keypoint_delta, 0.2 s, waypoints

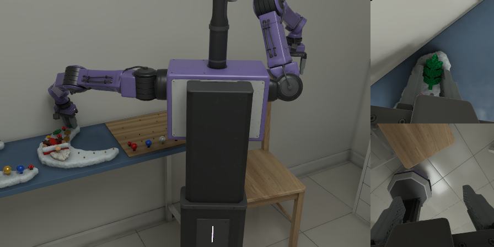R 468 584 1695, 0 100 0, 100 0 -2, 94. L -548 880 1736, 9 96 27, 94 1 -34, 29. Base. Camera 927, 0 45 89, 100 -1 0

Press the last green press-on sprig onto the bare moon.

R496500503502500499502500499 L499510502474502506529502486 B500500500
